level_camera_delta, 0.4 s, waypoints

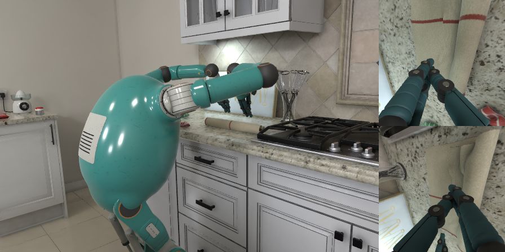R 302 222 1542, 39 86 33, -65 51 -56, 0, tips 0 20 144, 12 22 157, -12 23 157. L 180 238 1671, 28 93 23, -71 36 -61, 0, tips 0 -22 143, 12 -24 157, -12 -25 158. Base. Camera 1242, -1 19 98, 100 3 0

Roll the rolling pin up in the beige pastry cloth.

R502500510519500479500t500515490i500488498m500492499 L504513499513500485500t500485490i500508499m500510499 B500500500
